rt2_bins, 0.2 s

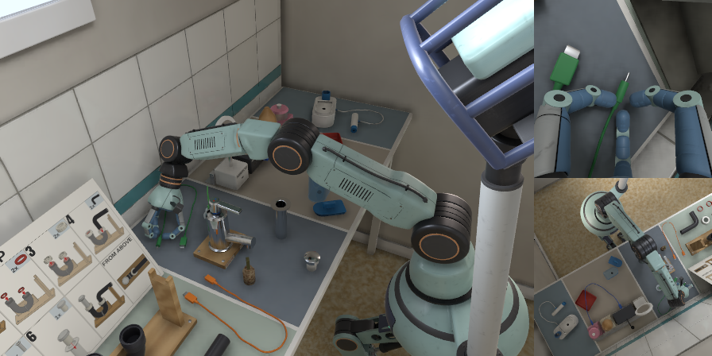R 677 -12 13, 18 52 -83, 96 11 27, 19, tips 0 -18 132, 15 9 133, -15 9 133. Base. Camera 198 724 855, 17 -77 -62, -98 -19 -3

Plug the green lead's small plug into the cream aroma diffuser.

0 128 128 125 128 128 128 220 128 128 128 128 128 128 128 128 128 128 128 128
